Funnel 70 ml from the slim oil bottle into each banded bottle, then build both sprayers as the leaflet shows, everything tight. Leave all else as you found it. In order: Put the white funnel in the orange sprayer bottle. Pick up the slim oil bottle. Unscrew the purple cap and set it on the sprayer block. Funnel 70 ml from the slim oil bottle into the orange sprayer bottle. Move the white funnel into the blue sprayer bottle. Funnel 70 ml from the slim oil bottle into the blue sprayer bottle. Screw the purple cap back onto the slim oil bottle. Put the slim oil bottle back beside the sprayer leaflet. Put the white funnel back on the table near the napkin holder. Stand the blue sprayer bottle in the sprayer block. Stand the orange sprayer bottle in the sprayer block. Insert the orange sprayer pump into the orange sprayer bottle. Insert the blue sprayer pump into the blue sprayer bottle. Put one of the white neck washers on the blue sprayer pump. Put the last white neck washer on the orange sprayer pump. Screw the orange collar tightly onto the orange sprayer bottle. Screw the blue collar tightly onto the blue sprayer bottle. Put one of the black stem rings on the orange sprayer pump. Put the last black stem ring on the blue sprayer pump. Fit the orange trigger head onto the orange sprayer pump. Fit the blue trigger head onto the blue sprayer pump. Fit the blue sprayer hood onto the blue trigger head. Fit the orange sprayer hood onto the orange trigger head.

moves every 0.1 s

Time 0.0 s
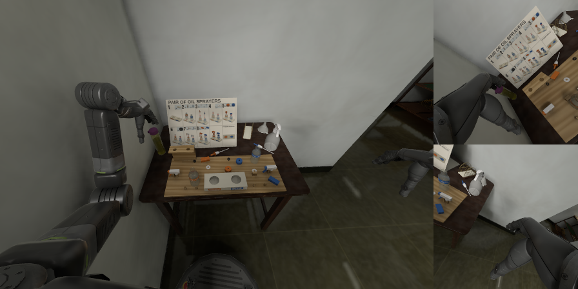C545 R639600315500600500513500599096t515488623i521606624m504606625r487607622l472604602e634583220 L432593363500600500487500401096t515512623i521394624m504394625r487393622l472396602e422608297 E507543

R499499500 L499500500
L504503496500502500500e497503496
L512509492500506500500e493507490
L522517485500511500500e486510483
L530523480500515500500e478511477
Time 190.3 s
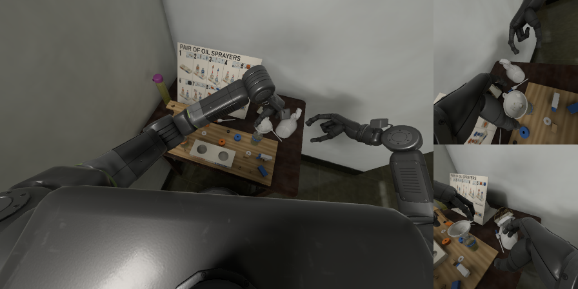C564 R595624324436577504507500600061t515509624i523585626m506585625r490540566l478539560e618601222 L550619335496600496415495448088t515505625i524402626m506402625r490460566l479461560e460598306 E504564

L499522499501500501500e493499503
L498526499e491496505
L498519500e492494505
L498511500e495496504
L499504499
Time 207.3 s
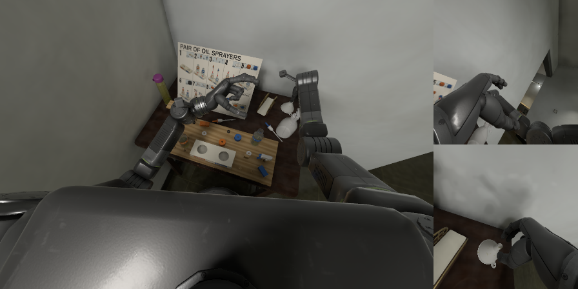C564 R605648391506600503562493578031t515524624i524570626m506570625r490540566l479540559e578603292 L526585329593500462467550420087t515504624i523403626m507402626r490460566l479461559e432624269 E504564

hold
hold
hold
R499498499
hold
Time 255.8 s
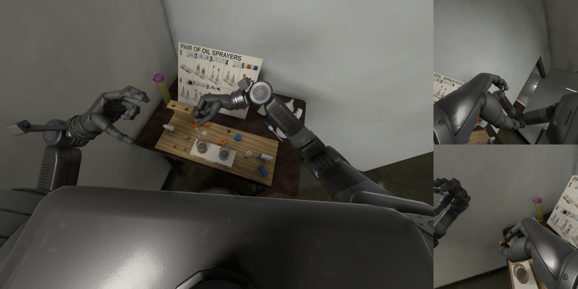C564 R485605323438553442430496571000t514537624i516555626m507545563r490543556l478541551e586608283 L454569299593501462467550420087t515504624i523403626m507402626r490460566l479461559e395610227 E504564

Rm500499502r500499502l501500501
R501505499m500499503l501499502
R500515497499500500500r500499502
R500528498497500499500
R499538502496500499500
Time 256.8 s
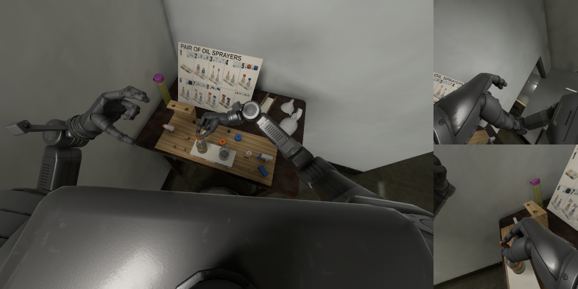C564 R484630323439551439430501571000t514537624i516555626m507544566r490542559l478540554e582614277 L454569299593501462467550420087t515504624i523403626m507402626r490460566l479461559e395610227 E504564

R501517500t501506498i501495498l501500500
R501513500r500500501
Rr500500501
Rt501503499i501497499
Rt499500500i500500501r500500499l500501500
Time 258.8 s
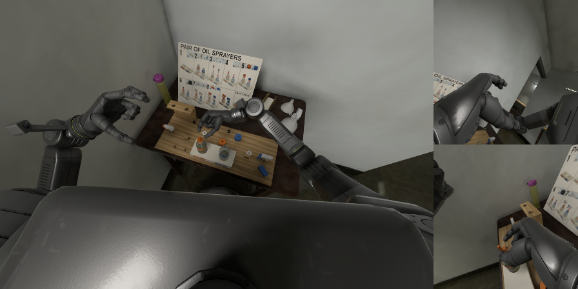C564 R488628326439551440430501571013t515527624i515566626m506543574r490540566l479540559e583613278 L454569299593501462467550420087t515504624i523403626m507402626r490460566l479461559e395610227 E504564

hold
R502497501
hold
hold
R512503504501507495500
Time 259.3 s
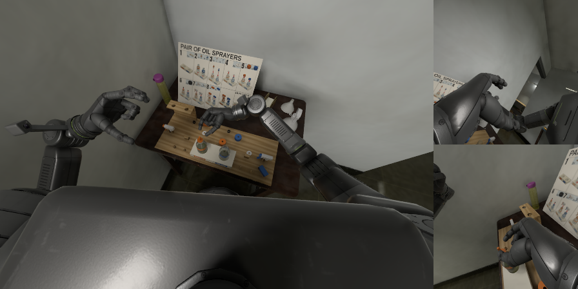C564 R489627327439551439430501571013t515527624i515566626m506543574r490540566l478539560e584612279 L454569299593501462467550420087t515504624i523403626m507402626r490460566l479461559e395610227 E504564

R524507508501514489500
R536511512502521483500
R541513514502524480500
R544514515502526479500
R543515516502526478500
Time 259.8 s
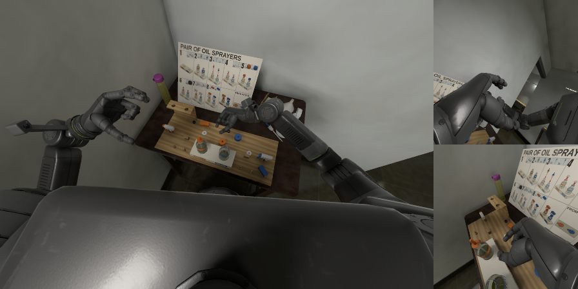C564 R507634334440572465464515592013t515527624i515566626m506543574r490540566l478539560e598608274 L454569299593501462467550420087t515504624i523403626m507402626r490460566l479461559e395610227 E504564

R542515516502526478500
R542515517503527478500
R542514517503527478500
R542515517503527478500
R541516517502527478500
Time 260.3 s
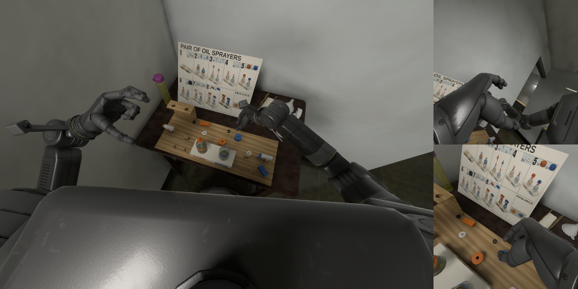C564 R528642344461592492514515598013t515527624i515566626m506543574r490540566l478539560e602608270 L454569299593501462467550420087t515504624i523403626m507402626r490460566l479461559e395610227 E504564

R540517517502527478500
R540516518502527477500e486503511
R541516518502527477500
R540517518502526477500
R540518518502526477500
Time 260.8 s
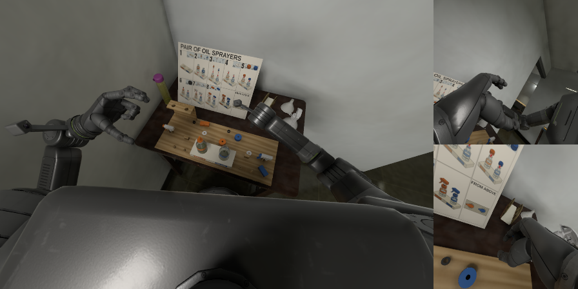C564 R549650353497600506558497581013t515527624i515566626m506543574r490540566l478539560e595609274 L454569299593501462467550420087t515504624i523403626m507402626r490460566l479461559e395610227 E504564

R540518518502527477500
R539518518502527478500
R534516517501524481500
R528513514501519484500e476496519
R517507508500511490500
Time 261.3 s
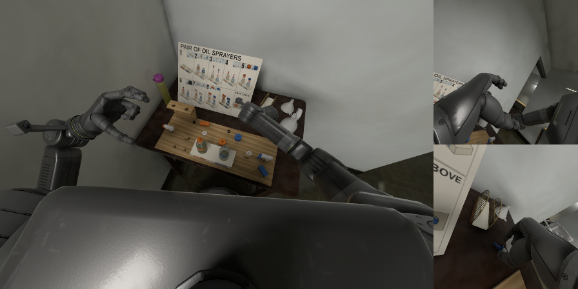C564 R567657360530595504580473553013t515527624i515566626m506543574r490540566l478539560e583610283 L454569299593501462467550420087t515504624i523403626m507402626r490460566l479461559e395610227 E504564

hold
hold
hold
hold
R501501500
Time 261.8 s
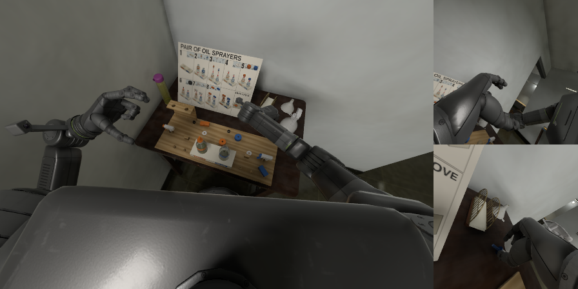C564 R568657361532595503580471552013t515527624i515566626m506543574r490540566l478539560e581609284 L454569299593501462467550420087t515504624i523403626m507402626r490460566l479461559e395610227 E504564

R501502500
hold
hold
hold
R504510500
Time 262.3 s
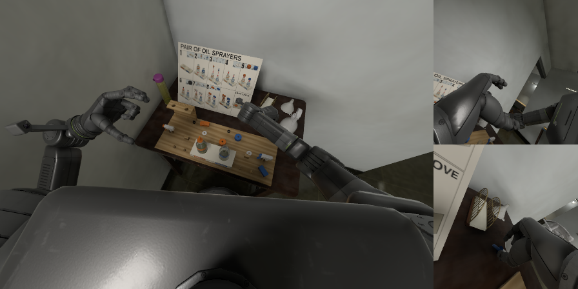C564 R568658361532595503580471552013t515527624i515566626m506543574r490540566l478539560e581609284 L454569299593501462467550420087t515504624i523403626m507402626r490460566l479461559e395610227 E504564

R508519500
R509523500
R507518501501500500500
R504510501
hold
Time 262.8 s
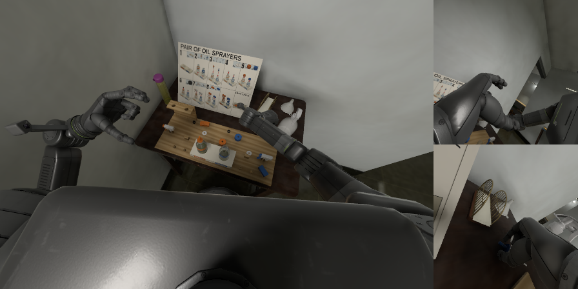C564 R571666361532595504580471552012t515527624i515566626m506543574r490540566l478539560e580611283 L454569299593501462467550420087t515504624i523403626m507402626r490460566l479461559e395610227 E504564

hold
Rt500502500i500496500
Rt500504500i500494500
Ri500494500
Rt501504500i501494500
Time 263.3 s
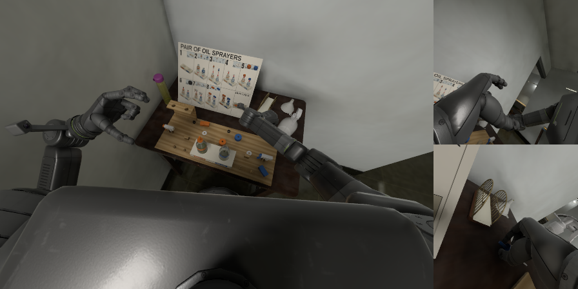C564 R571666361532595503580471552006t515531624i515561626m506543574r490540566l478539560e580611283 L454569299593501462467550420087t515504624i523403626m507402626r490460566l479461559e395610227 E504564

Rt501504500i501494500
Ri501494500
Rt500504500i501493499
Rt500504500
Rt500501500i500497499
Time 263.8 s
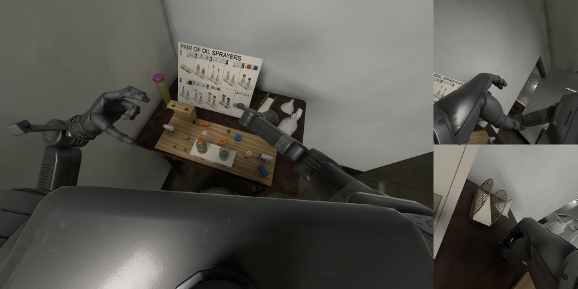C564 R571666361532595503580471552000t515535625i516554626m506543574r490540566l478539560e580611283 L454569299593501462467550420087t515504624i523403626m507402626r490460566l479461559e395610227 E504564

Rt501506498i501493498m500500499r500500499l500501499
Rt501510496i502489496m500500497r500500497l501500497
Rt501511496i502488496l501501497
Rt501512496m500500497r500500497
Rt501511497i502488496m500500497r500500497l501500498
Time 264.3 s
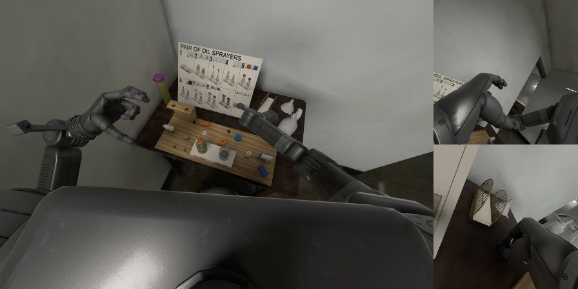C564 R571667361532595503580471552000t515536624i516553626m506543571r490540562l479540557e580611283 L454569299593501462467550420087t515504624i523403626m507402626r490460566l479461559e395610227 E504564

R500498500m500500497r500500497l500500498
R498490500m500500497r500500497l500500498
R497481499
R495475499m500500497r500501497l500501498
R494475499
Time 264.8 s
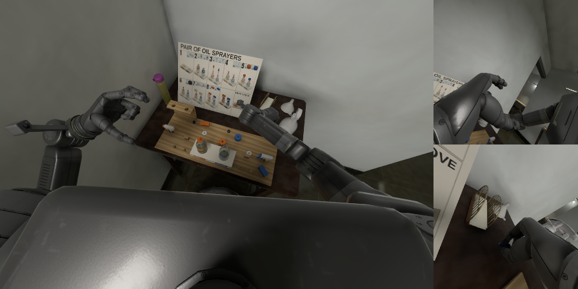C564 R569659361532595504580471552000t515536624i517552626m506544566r491540558l479540553e581610283 L454569299593501462467550420087t515504624i523403626m507402626r490460566l479461559e395610227 E504564

R495483500t502511496m500500497l500501498
Rm500501498r499501498l500501498
hold
hold
Rm500501499r500502499
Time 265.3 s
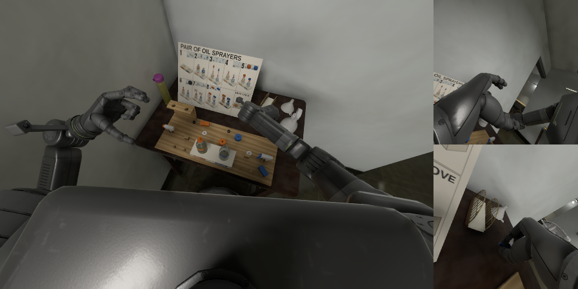C564 R568656361532595503580471552000t515536624i517552626m506544564r490541556l478542551e581610284 L454569299593501462467550420087t515504624i523403626m507402626r490460566l479461559e395610227 E504564

R497496496501499503500e507498498
R491489490502495508500
R483481482505491515500
R476474474506488521500
R471469470508486525500
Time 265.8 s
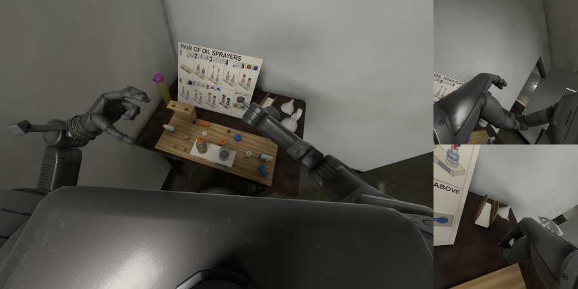C564 R560649353510599513578484560000t515536624i517552626m506545563r490543556l478542551e590611277 L454570299593501462467550420087t515504624i523403626m507402626r490460566l479461559e395610227 E504564

R470467469508485526500t503511497
R469468469508485526500
R469468470508484527500e527499469
R469469471508484527500e526496469
R469470471508484527500e525495468
